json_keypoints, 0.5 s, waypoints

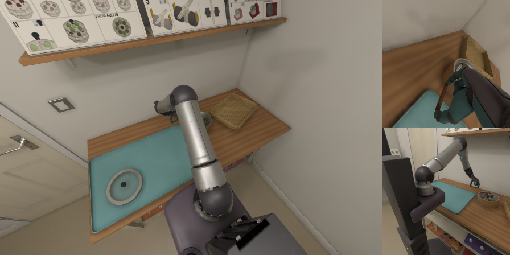R 673 -111 972, 0 0 -100, 26 -96 0, 44, tips 15 6 124, 14 87 125, 6 44 66, -10 41 60, -21 41 54. Base. Camera 11 117 1705, 56 -31 -77, -48 -88 0
{"arm": {"points": [673.3, -110.9, 1092.3, 664.9, -79.9, 972.3, 682.0, -142.0, 972.3], "thumb": [15.0, 5.9, 124.0], "index": [14.4, 87.0, 124.9], "middle": [6.0, 43.8, 66.5], "ring": [-9.7, 40.9, 59.7], "little": [-21.2, 40.8, 53.8]}, "base": [0.0, 0.0, 0.000]}

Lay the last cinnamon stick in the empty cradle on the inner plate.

{"arm": {"points": [670.9, -247.7, 1105.1, 669.9, -222.7, 985.2, 671.9, -272.2, 985.1], "thumb": [15.3, 12.3, 124.1], "index": [14.8, 80.2, 125.0], "middle": [6.0, 43.8, 66.4], "ring": [-9.9, 40.9, 60.1], "little": [-20.9, 40.9, 53.6]}}
